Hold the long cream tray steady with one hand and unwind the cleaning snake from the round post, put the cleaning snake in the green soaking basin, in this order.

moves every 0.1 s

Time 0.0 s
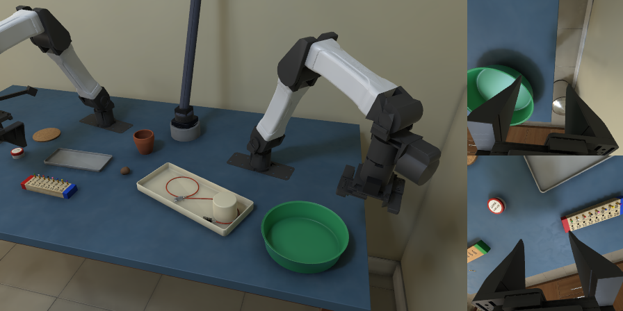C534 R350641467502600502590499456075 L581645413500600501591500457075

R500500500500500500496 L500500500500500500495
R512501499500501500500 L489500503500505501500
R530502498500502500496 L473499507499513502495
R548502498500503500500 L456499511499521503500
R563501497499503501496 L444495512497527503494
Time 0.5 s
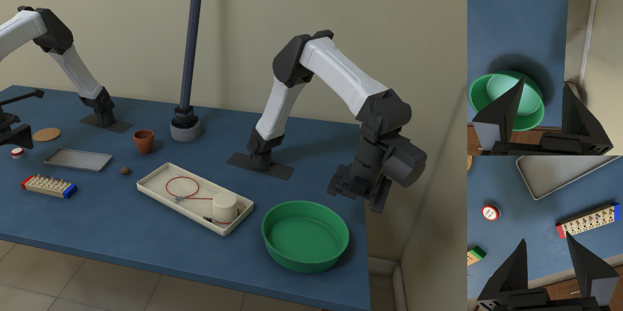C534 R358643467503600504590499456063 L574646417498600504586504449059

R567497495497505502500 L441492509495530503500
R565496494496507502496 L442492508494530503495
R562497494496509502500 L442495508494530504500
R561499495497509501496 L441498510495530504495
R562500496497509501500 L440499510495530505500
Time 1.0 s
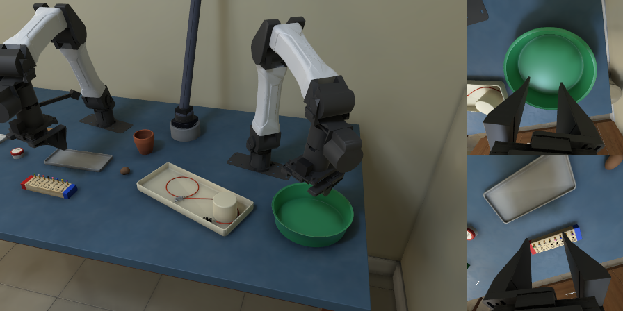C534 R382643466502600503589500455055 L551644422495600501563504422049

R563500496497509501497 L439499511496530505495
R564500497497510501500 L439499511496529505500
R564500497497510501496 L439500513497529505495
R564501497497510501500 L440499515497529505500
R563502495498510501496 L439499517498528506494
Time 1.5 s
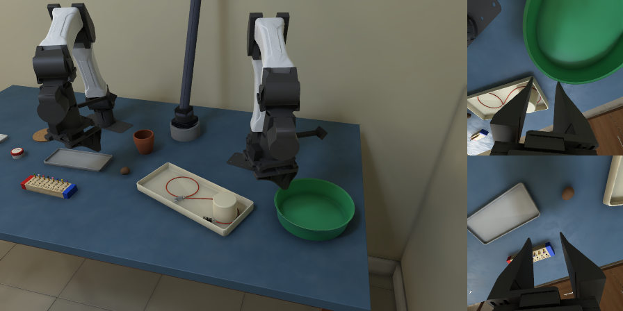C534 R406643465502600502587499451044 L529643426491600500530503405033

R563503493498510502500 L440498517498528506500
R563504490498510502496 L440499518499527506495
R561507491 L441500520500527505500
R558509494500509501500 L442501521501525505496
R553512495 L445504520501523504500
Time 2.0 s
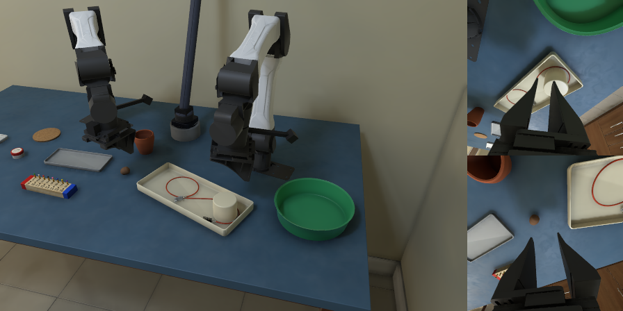C534 R429644464501600500585499447040 L506642432486599502492501400024

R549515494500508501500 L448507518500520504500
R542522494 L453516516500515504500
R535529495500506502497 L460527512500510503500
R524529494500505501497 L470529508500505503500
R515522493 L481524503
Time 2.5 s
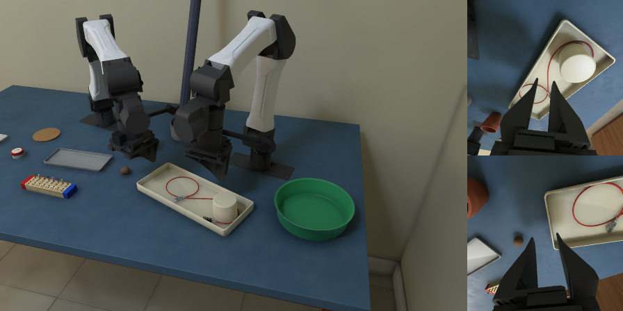C534 R442652463500600501582500443037 L492648438485599506472501404024

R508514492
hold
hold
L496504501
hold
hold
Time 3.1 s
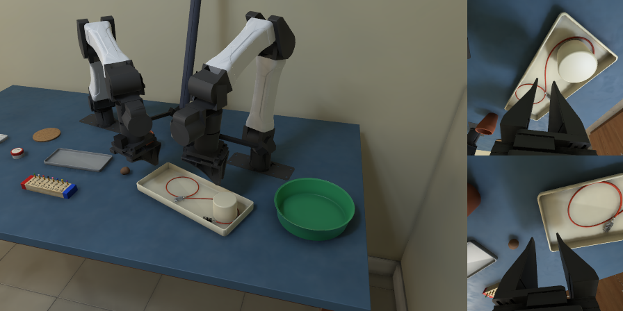C534 R443653462501600500581499442037 L490650437483599503473499404024

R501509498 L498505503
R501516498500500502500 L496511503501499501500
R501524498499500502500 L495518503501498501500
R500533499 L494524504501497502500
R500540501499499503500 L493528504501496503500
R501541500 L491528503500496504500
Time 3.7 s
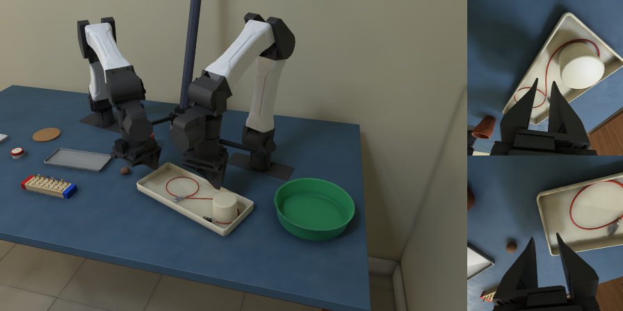C534 R443656462501600499581499442037 L490654438484599504474499403024

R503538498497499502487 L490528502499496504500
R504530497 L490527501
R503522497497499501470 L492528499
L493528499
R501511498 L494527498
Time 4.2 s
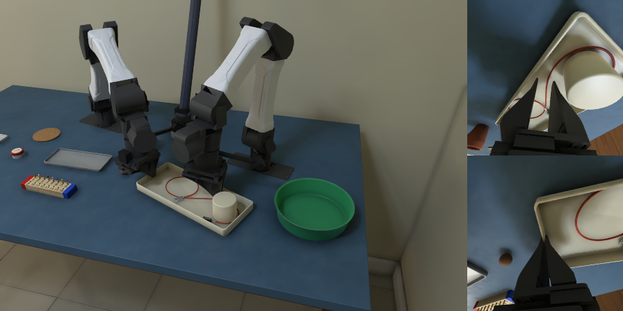C534 R444665462500600497582499443003 L489664439482598503478499403024

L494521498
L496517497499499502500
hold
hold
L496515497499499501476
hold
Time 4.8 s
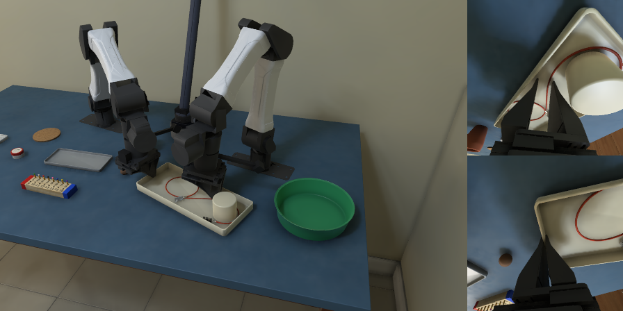C534 R444665462500600497582499443003 L488665438481598501478497402013

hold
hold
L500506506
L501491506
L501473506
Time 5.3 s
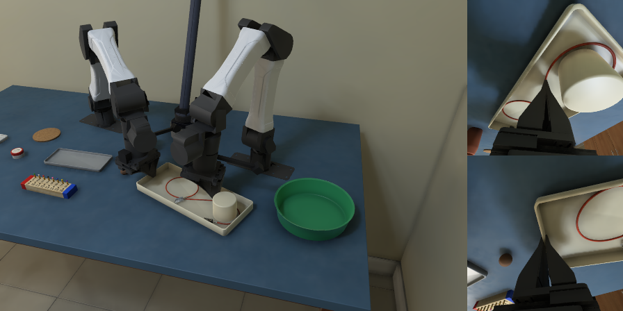C534 R444665462500600497582499443003 L488665437480598499479495402000

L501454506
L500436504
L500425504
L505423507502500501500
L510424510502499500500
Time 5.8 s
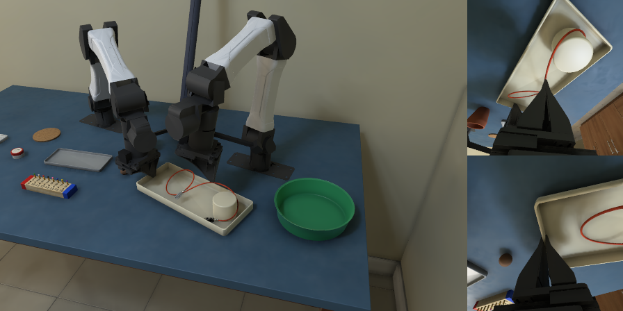C534 R444665462500600497582499443003 L485645434477597497479492403000

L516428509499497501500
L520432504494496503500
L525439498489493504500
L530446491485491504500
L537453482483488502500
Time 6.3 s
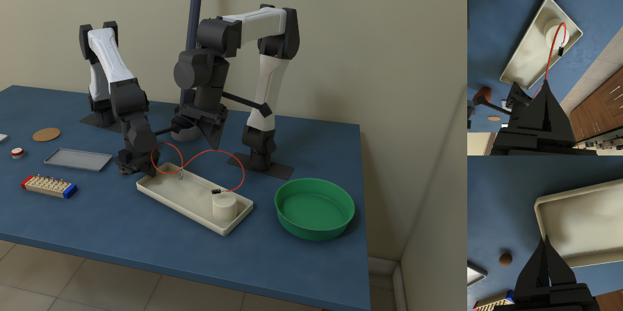C534 R444665462500600497582499443003 L489620433471595485486481403000

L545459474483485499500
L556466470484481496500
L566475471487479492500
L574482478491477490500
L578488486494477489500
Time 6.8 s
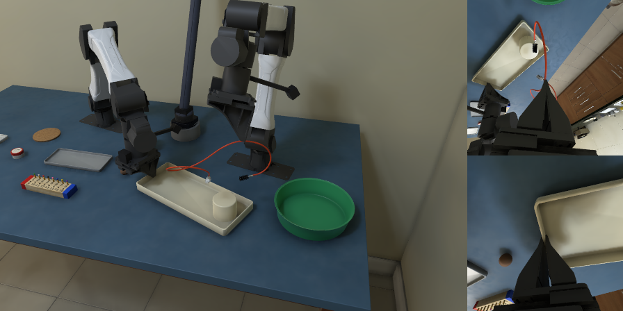C534 R444665462500600497582499443003 L509610422479591463511465407000

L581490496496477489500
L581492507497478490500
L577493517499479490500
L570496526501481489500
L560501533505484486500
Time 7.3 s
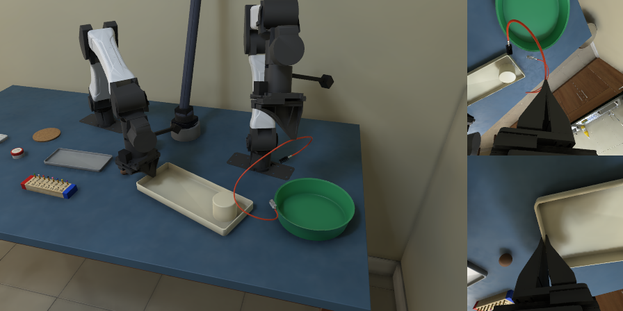C534 R444665462500600497582499443003 L536607421500590456535459416000

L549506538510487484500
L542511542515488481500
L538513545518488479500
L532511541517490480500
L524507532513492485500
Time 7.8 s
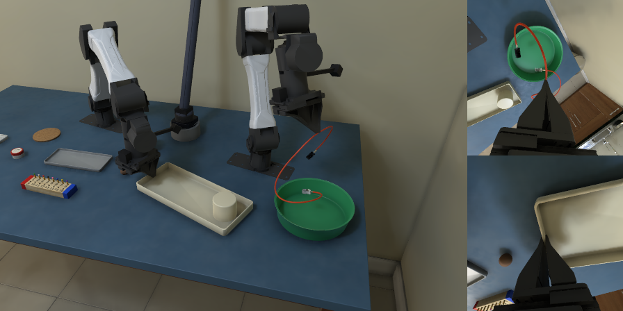C534 R444665462500600497582499443003 L553610433525592468542460418000

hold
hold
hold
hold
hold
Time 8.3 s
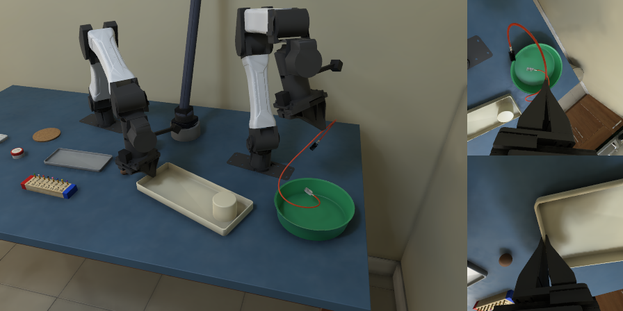C534 R444665462500600497582499443003 L557611437533591474542461418000

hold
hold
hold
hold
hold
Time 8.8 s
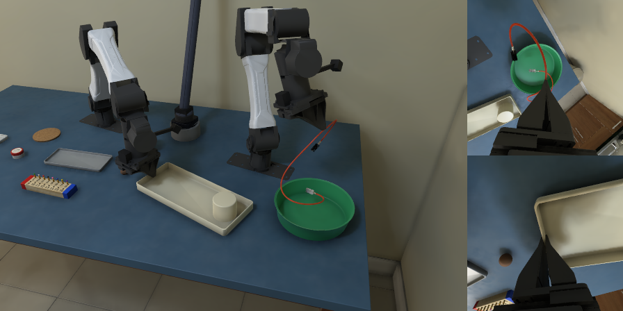C534 R444665462500600497582499443003 L557610437533591474542461418000

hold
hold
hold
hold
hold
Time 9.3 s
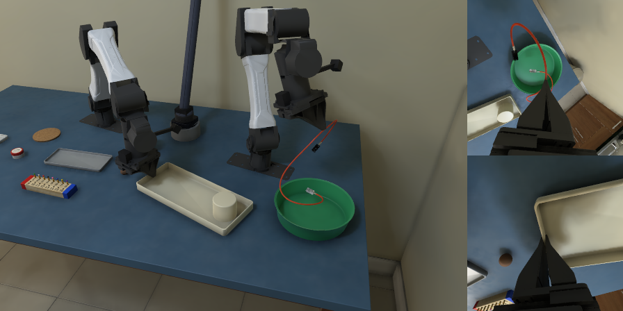C534 R444665462500600497582499443003 L557610437533591474542461418000

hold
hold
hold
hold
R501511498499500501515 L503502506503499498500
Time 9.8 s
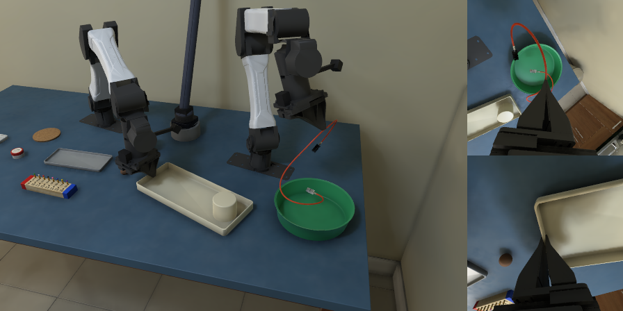C534 R444665462500600497582499443003 L557610437533591474542461418000

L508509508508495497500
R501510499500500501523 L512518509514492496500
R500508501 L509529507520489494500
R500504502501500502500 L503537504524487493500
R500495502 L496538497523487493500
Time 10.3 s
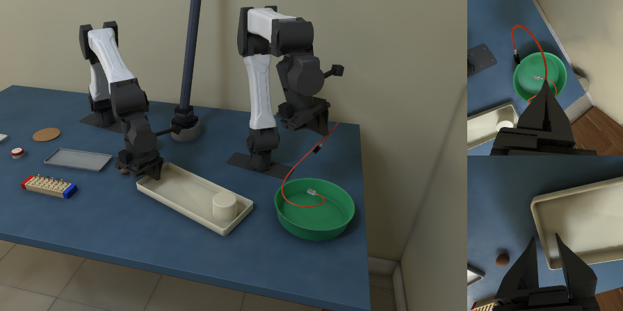C534 R444665461500600496582497443035 L558617437537592489546472416000

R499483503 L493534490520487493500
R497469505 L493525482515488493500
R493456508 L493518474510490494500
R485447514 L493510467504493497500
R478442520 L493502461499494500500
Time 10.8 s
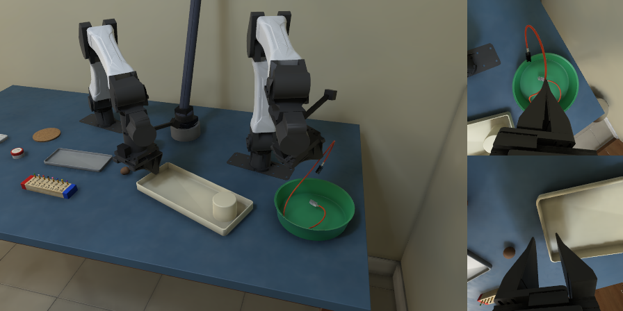C534 R443659463499600498582500443035 L554629430541590514553489416000

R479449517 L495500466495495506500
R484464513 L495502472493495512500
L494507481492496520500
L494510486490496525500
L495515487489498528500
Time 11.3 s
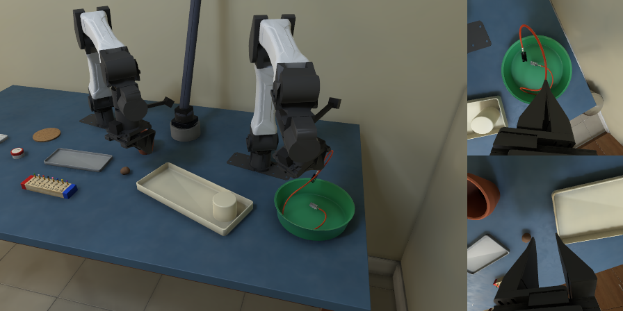C534 R439647467499600497582499443035 L554629422530595510559490420000

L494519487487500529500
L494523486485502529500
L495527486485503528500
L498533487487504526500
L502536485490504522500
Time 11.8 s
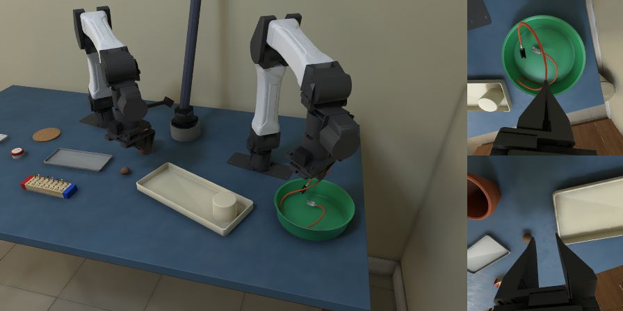C534 R438647468499600497582499443035 L555637420499600500564501423000

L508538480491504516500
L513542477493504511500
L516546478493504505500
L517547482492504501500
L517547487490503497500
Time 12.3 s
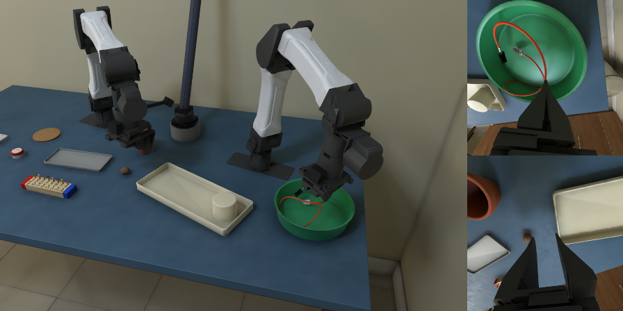C534 R438647468499600497582499443035 L559650416487599494563504422000

L516546491490502496500
L513536491491502496500
hold
L507511489
hold
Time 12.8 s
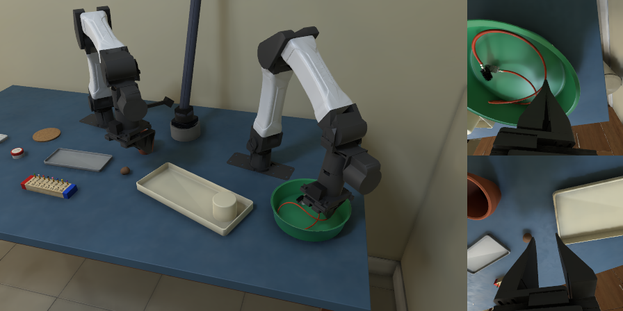C534 R438647468499600497582499443035 L563661415491599487561496421000

hold
hold
hold
hold
hold
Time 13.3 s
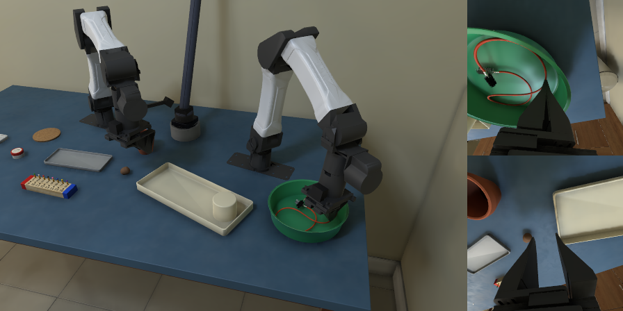C534 R438647468499600497582499443035 L564661414492599485561493421000

hold
hold
hold
hold
L498505501500500502522
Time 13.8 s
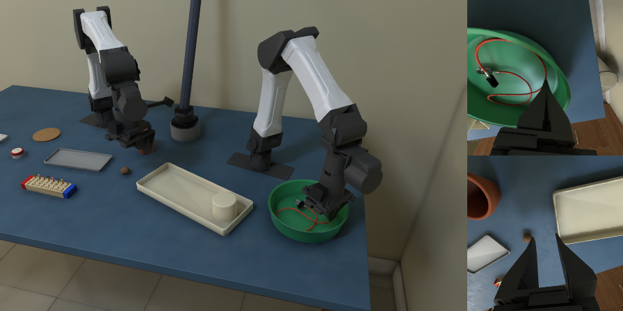C534 R438647468499600497582499443035 L564661414492599485561493421000

hold
hold
hold
L498502501
L498493502
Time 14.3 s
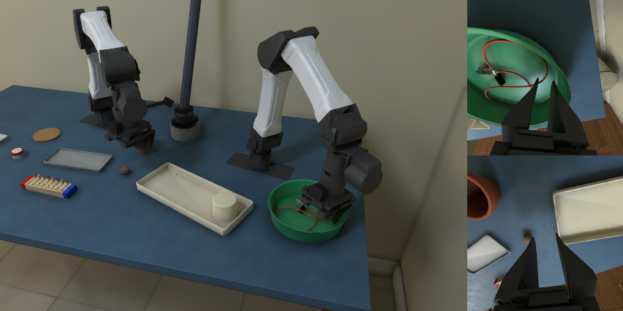C534 R438647468499600497582499443035 L564661413492599485561493421022

L496481502
L494467503
L492452501
L489441501
L486437504
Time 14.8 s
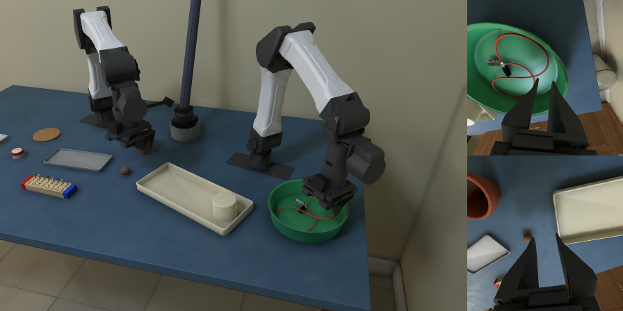C534 R438647468499600497582499443035 L563652413492598485561493421022

L481437509
L480443512502500502500
L483459513
L486474513
L490488511
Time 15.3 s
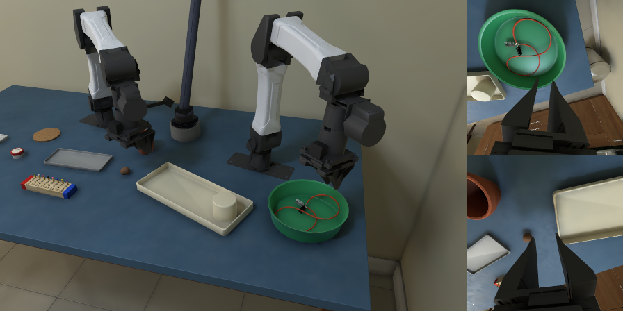C534 R438647468499600497582499443035 L560635413493598482560490421022

hold
hold
hold
hold
hold
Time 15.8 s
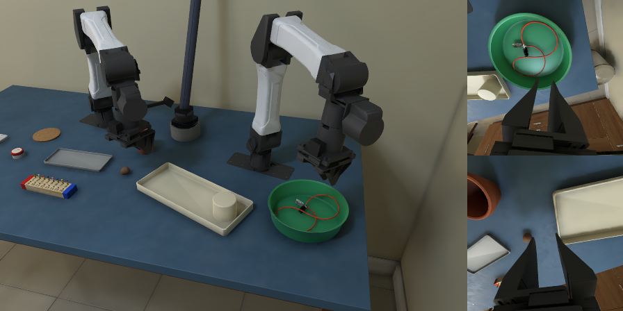C534 R438647468499600497582499443035 L558634416491599486561494421022

hold
hold
hold
hold
hold
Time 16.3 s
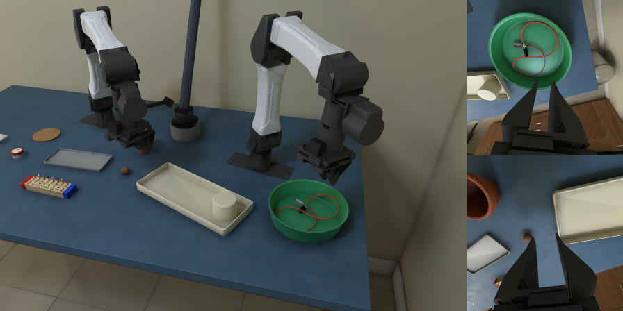C534 R438647468499600497582499443035 L558634416491599486561494421022

done
